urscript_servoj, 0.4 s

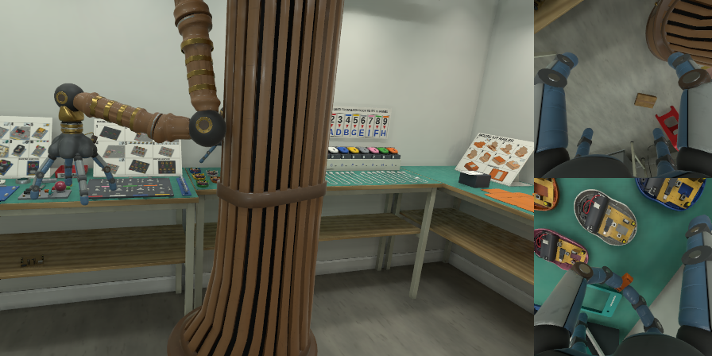R joints 11 21 -5 68 2 -89 36, 692 -317 822, 0 0 -100, 75 -67 0, 10, tips 0 -15 163, 136 0 166, 0 14 163, -127 0 171. L joints 11 -25 41 124 17 -104 45, 199 538 915, 0 0 -100, 0 -100 0, 195, tips 0 110 179, 110 0 179, 0 -110 179, -110 0 179. Torso joints 580. Base. Camera -1024 770 1276, 75 -61 -25, -62 -79 7
servoj([0.1855, 0.3718, -0.0926, 1.1800, 0.0313, -1.5454, 0.6299]) # right
rq_move(243) # right
set_thumb([0.000, -0.015, 0.163]) # right
set_index([0.136, 0.000, 0.166]) # right
set_middle([0.000, 0.014, 0.163]) # right
set_ring([-0.127, 0.000, 0.171]) # right
servoj([0.1909, -0.4381, 0.7189, 2.1570, 0.2912, -1.8072, 0.7799]) # left
rq_move(0) # left
set_thumb([0.000, 0.110, 0.179]) # left
set_index([0.110, 0.000, 0.179]) # left
set_middle([0.000, -0.110, 0.179]) # left
set_ring([-0.110, 0.000, 0.179]) # left
set_torso([0.580])
set_base([0.000, 0.000, 0.0000])

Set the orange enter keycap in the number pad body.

servoj([0.3122, 0.1997, -0.1247, 1.5071, 0.0209, -1.7034, 0.1069]) # right
rq_move(255) # right
set_thumb([0.000, -0.012, 0.161]) # right
set_middle([0.000, 0.009, 0.160]) # right
set_ring([-0.126, 0.000, 0.171]) # right
